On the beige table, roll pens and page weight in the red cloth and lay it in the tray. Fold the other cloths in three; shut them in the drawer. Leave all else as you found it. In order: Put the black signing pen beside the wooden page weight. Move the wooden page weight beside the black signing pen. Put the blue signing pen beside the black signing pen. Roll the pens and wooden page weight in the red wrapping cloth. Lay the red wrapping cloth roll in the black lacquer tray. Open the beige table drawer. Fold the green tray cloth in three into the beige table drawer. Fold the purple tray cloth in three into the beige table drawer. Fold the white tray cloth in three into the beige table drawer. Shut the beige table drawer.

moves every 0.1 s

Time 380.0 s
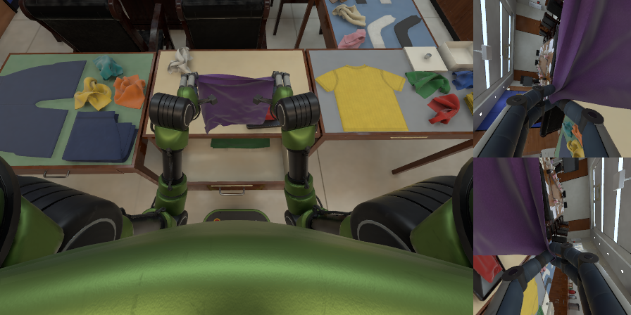C569 R532621362500521598509403521000t500495646i512504647m488503647e552654255 L465621362500522598509597478000t500506646i512496648m488499647e447654255 E500569

R500519479493500500500 L500519479493500500500
R500520477492500500500 L500521477492499500500
R501522477492500500500 L500522478492499500500
R501523479492499500500 L500523479492499500500
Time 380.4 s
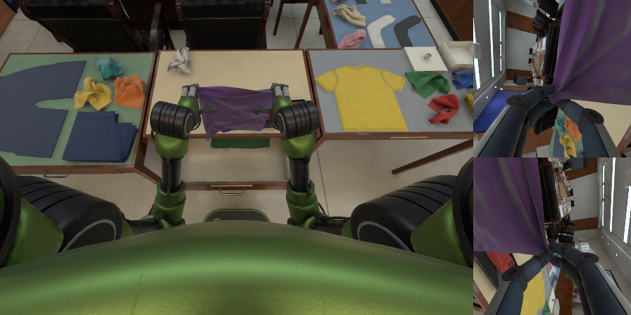C569 R532627356500529596509405529000t500495646i512504647m488503647e554655250 L466628355499530595509595470000t500506646i512496648m488499647e445655249 E500569

R500524480492499500500 L500523480492500500500
R500524481492500500500 L500524481492500500500
R500525482492500500500 L500525482492500500500
R500526483492500500500 L500526483493500500500
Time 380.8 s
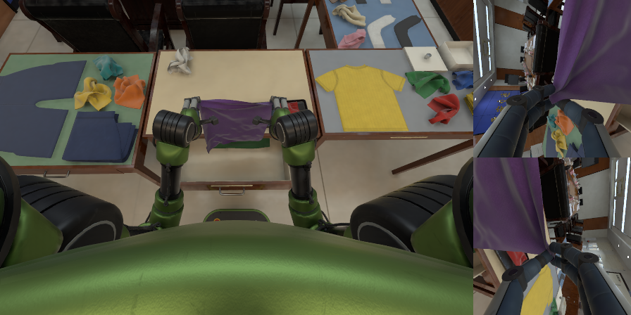C569 R532636349500538593508408538000t500495646i512504647m488503647e557655243 L466636349499538592509592462000t500506646i512496648m488499647e443655243 E500569

R500526484492500500500 L500526483493500500500
R500526483492500500500 L500526483492500500500
R500525483492500500500 L500526483492500500500
R501525483492500500500 L500525484492500500500
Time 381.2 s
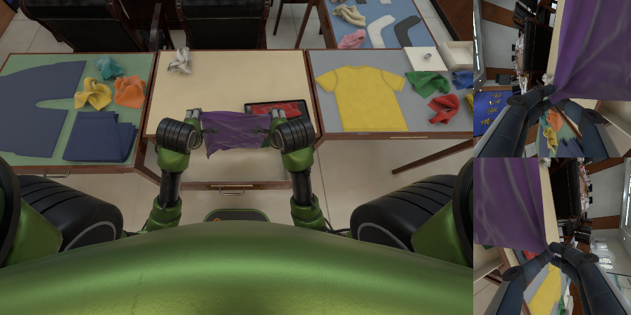C569 R532645344500546589508412546000t500495646i512504647m488503647e559654238 L466645344499546589509589454000t500506646i512496648m488499647e441654237 E500569

R501525484492500500500 L500525484492500500500
R500525484492500500500 L500524484492500499500
R500524484492500500500 L500524484492500500500
R500524484492500500500 L500524484492500500500
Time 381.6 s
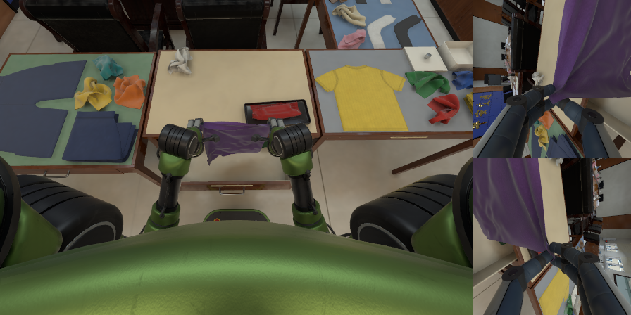C569 R533653339500554584509416554000t500495646i512504647m488503647e561653233 L466653339499554584509584447000t500506646i512496648m488499647e439653232 E500569

R500524484492500500500 L500524484491500500500
R500523485492500500500 L500524484491500500500
R500522485491500500500 L500522485491500500500
R500521486491500500500 L500521486492500500500
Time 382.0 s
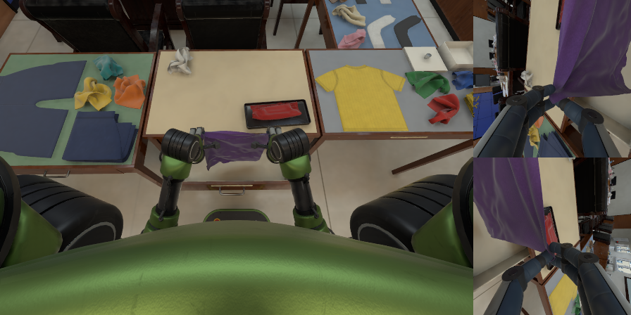C569 R533661334500561579509421561000t500495646i512504647m488503647e562653230 L466661334499562579509579439000t500506646i512496648m488499647e438653229 E500569

R500519488493500500500 L500519488493500500500
R501516490494500500500 L500516490494500500500
R501514491495500500500 L500514492495500500500
R500512492495500500500 L500512493495500500500
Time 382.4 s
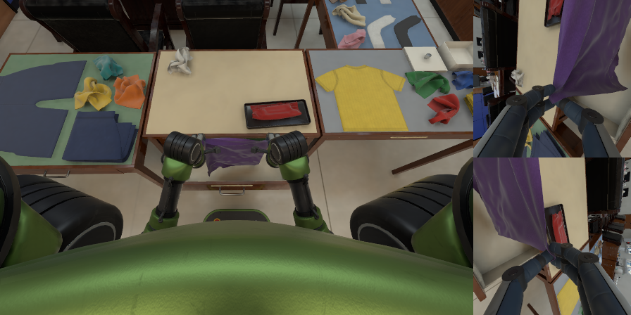C569 R533667331500567574509426567000t500495646i512504647m488503647e563652228 L466667331499567574509574433000t500506646i512496648m488499647e437652227 E500569

R500511493496500500500 L500511493496500500500
R500510494496500500500 L500510494496500499500
R500507496 L500507495
R500504497 L499504497
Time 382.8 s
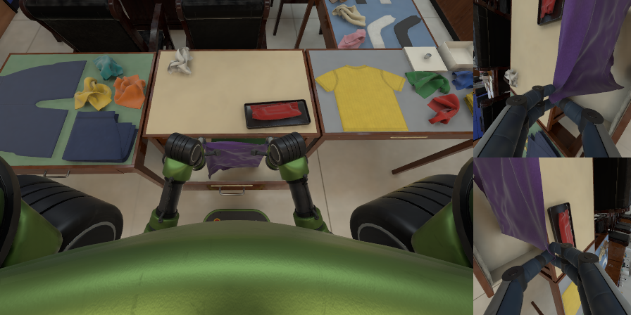C569 R533671329500571571509429570000t500495646i512504647m488503647e563652228 L466671329500570571509571430000t500506646i512496648m488499647e437652227 E500569

hold
hold
hold
hold
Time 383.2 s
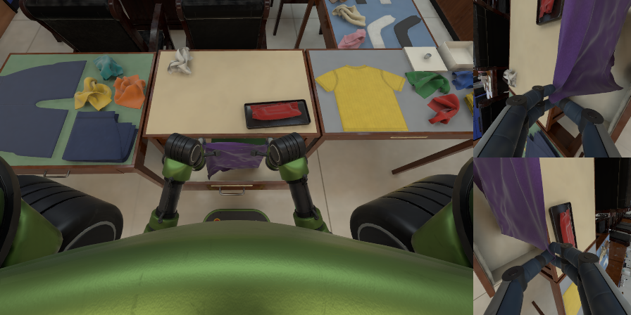C569 R533671329500571571509430571000t500495646i512504647m488503647e563652228 L466671329500571571509570430000t500506646i512496648m488499647e437652226 E500569

hold
hold
hold
hold
hold
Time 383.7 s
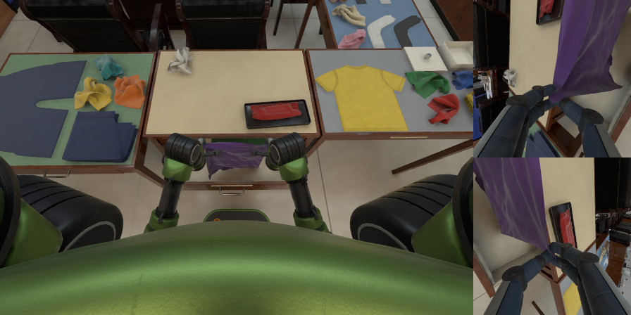C569 R533671329500571571509430571000t500495646i512504647m488503647e563652228 L466671329500571571509570430000t500506646i512496648m488499647e437652226 E500569

R500505500499500500500 L500505500499500501500
R501510501498500500500 L500510500498500501500
R501514502497500500500 L500514501497500500500
R501514503 L500514503497500500500
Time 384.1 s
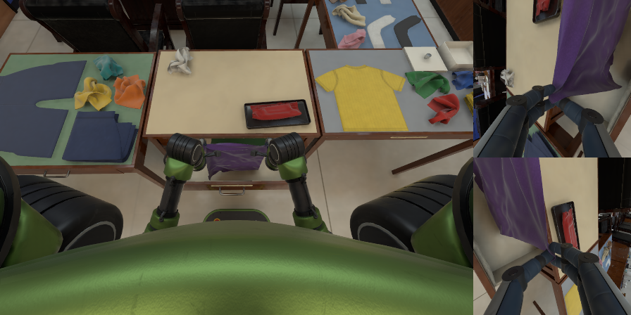C569 R533674329500572569509431572000t500495646i512504647m488503647e563652228 L466675329500572569509569428000t500506646i512496648m488499647e437652227 E500569

R500514505497500500500 L500514505497500500500
R500513506497500500500 L500514507497500500500
R500513509497500500500 L500513509497500500500
R500512510497500500500 L500512511497500500500
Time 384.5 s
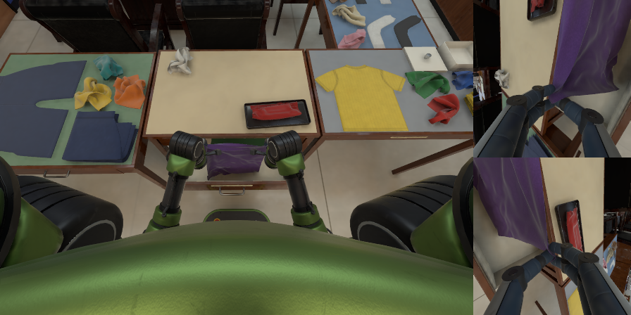C569 R533679332500575567509434574000t500495646i512504647m488503647e561653230 L466679331500575567509566426000t500506646i512496648m488499647e439653229 E500569

R500512512 L500512512
R500511513498500500500 L500511513498500500500
R500511514498500500500 L500511513498500500500
R500510514498500500500 L500510514498500500500
